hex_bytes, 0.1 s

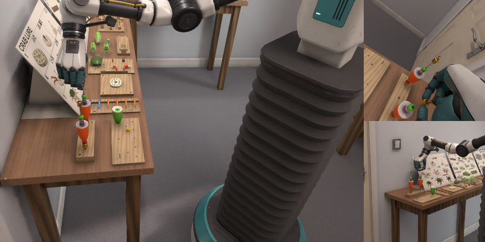R -247 510 762, 0 100 0, 11 0 -99, 3, tips 18 32 107, 19 56 108, 7 43 74, -10 40 66, -22 39 60. Base. Camera 691, 6 62 78, 100 -10 0

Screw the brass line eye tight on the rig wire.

800800800800800800FFF8118247F180E7E97F08008007F38018017DB8047FF7E0800800800
